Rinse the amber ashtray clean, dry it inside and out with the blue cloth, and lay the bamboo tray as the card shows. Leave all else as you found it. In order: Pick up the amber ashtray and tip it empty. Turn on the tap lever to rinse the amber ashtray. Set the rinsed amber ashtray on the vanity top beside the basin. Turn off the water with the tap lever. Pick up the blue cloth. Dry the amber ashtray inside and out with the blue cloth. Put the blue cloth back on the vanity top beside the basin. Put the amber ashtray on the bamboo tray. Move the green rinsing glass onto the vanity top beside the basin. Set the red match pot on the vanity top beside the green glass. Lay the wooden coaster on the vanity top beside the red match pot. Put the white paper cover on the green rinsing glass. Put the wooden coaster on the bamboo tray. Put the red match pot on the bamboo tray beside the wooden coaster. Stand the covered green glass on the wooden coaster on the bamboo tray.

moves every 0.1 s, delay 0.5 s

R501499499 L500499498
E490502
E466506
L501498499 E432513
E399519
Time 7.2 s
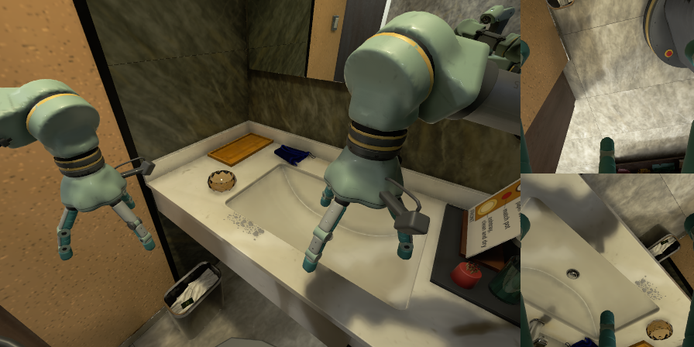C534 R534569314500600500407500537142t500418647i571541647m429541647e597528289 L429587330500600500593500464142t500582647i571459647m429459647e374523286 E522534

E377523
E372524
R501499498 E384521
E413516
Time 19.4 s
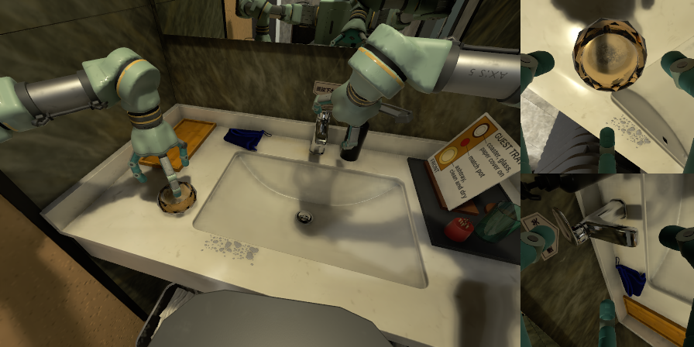C543 R551568379509570571422549462104t500440646i552530647m448530647e606529300 L443596355500600500544500590107t500562646i553469647m446469646e389541310 E508542

R501509529509491495500
R500506521507494497500
R500503511
R500501505
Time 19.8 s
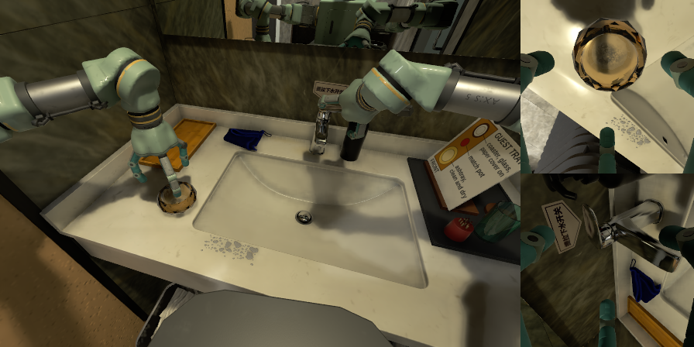C543 R556571393503557582433562459104t500440646i552530647m448530647e609538300 L443596355500600500544500590107t500562646i553469647m446469646e389541310 E508542

hold
hold
R500499498500500500500
hold
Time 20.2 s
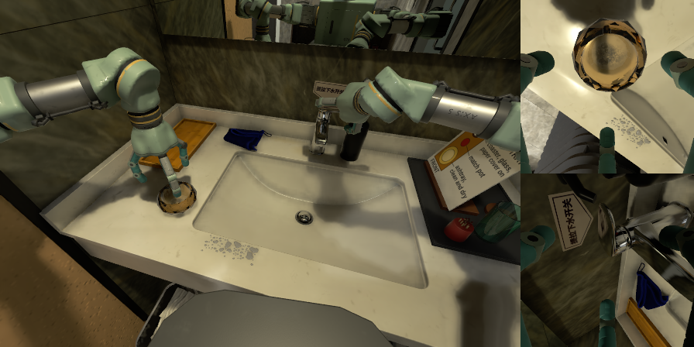C543 R556573402498550586439568459104t500440646i552530647m448530647e608544302 L443596355500600500544500590107t500562646i553469647m446469646e389541310 E508542

L500502500t500507500i506496499m495497500
L500507500t500510500i509495499m492495500
L500516501
L500526503i505497500
L500531503501500500500m498499500
L500531502
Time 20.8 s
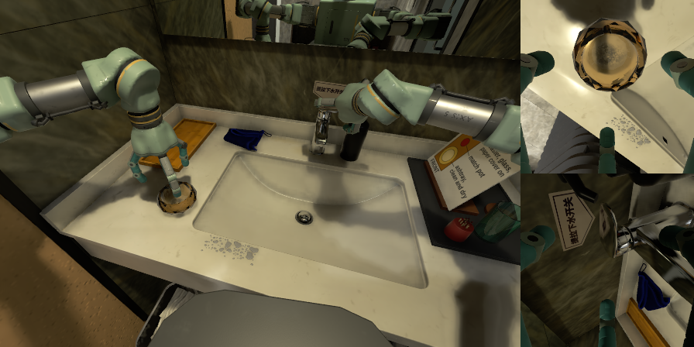C543 R555573402498550587439568459104t500440646i552530647m448530647e608544302 L443596355500600500544500590110t500563646i554469647m445468647e389541310 E508542

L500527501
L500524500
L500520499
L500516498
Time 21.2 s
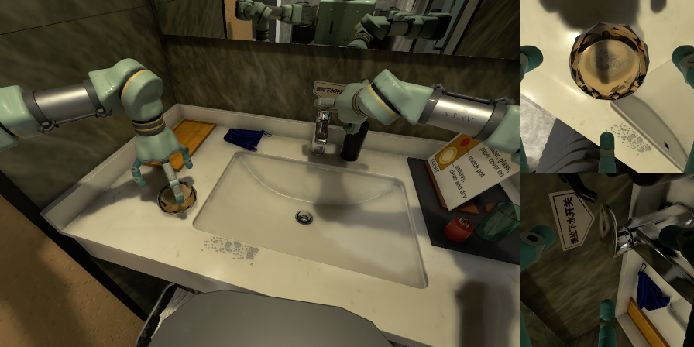C543 R555573402498550587439568459104t500440646i552530647m448530647e608544302 L443604356500600500544500590127t500571646i562464646m438464647e389545311 E508542

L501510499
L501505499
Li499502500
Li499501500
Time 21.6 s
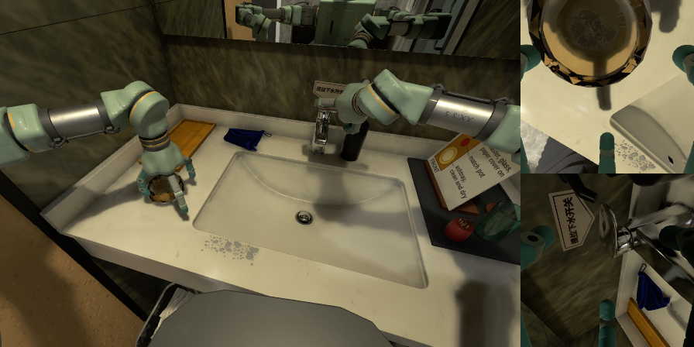C543 R555573402498550587439568459104t500440646i552530647m448530647e608544302 L443612356500600500543500590129t500572646i563463646m438464647e389550311 E508542

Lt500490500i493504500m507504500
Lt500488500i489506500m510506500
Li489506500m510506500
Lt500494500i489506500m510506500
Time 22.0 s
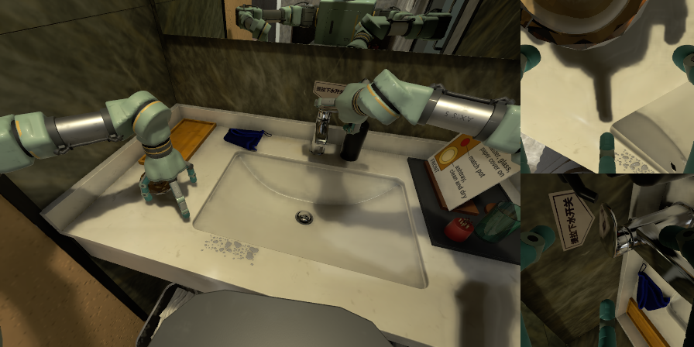C543 R555573402498550587439568459104t500440646i552530647m448530647e608544302 L443615356500600500544500590128t500572646i562464646m438464647e389551311 E508542

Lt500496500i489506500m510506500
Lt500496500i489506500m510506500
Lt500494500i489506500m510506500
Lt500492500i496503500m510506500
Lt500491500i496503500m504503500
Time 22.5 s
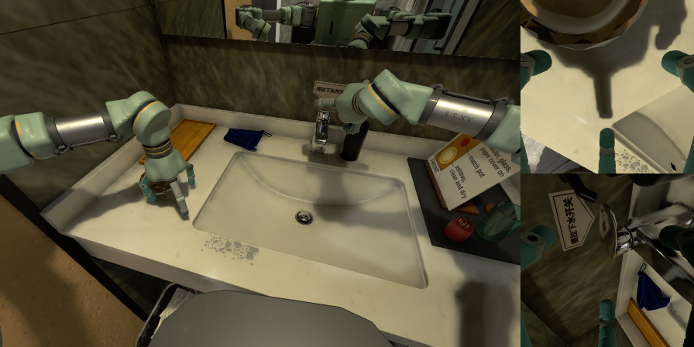C543 R555573402498550587439568459104t500440646i552530647m448530647e608544302 L443615356500600500544500590105t500560646i552470646m447469647e389551311 E508542

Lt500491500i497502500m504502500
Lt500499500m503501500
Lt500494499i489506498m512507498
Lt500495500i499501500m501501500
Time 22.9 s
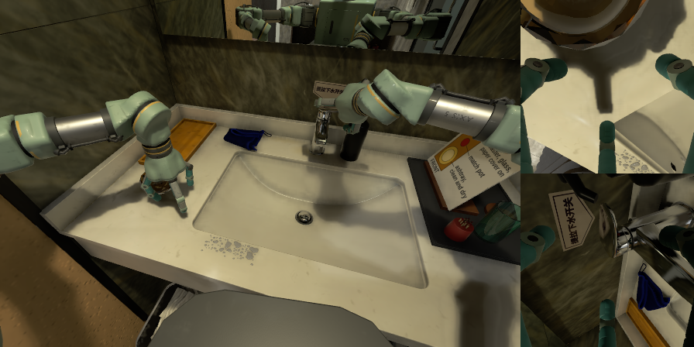C543 R555573402498550587439568459104t500440646i552530647m448530647e608544302 L443615356500600500543500590083t500555646i539477646m459476647e389551311 E508542

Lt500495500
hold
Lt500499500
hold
